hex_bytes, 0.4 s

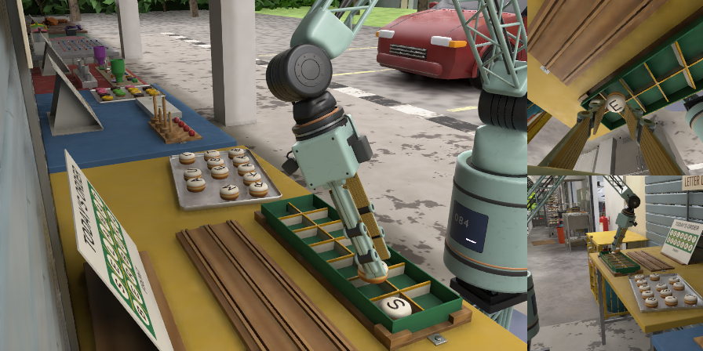R 188 443 753, 40 91 -14, 34 -1 94, 48. Camera 532, 0 36 93, 100 1 0

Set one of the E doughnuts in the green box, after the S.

8A07FF93281E7F67F1BAA
